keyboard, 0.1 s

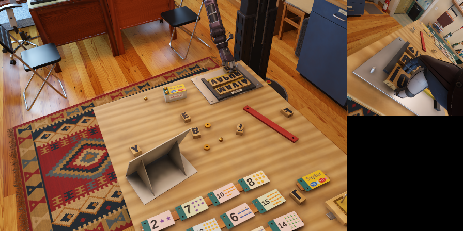R 235 971 1357, 2 100 2, 39 1 -92, 51, tips 13 7 104, 20 71 105, 5 71 105, -9 36 47, -18 35 42. Base. Camera 1005, -5 70 72, 100 7 0

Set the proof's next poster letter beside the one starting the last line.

> r10 z24 thumb 0 -3 0 index 0 4 0 middle 0 4 0 ring 1 -2 2 little 0 0 1
